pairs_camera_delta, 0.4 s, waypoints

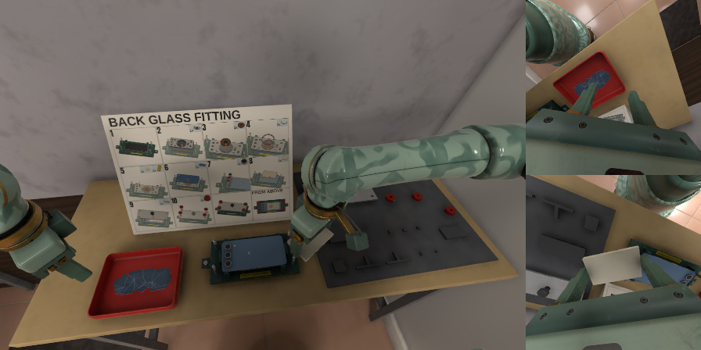R 106 134 492, 1 67 75, -75 49 -43, 91. L -347 162 415, 0 67 74, -79 -46 41, 56. Base. Head -7 49. Camera 546, 0 -66 -75

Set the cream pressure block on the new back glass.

R: position x=-97 y=+12 z=-4 rotation rx=+0.1 ry=+19.8 rz=+22.6 grip=-5 | L: position x=+0 y=+0 z=+0 rotation rx=+0.0 ry=+0.1 rz=-0.1 | base forward=+0 left=+0 turn_left=+0.0
